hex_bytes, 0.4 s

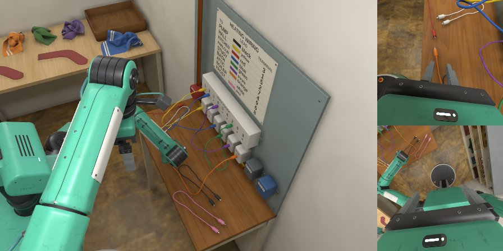R -143 577 456, 0 100 0, 16 0 -99, 110. L -91 1208 892, -17 79 59, 96 1 27, 31. Base. Camera 2110, 0 74 67, 100 1 0

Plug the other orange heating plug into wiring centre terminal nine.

8008008008008008000007CD7DAA509E57F6585B90800800800
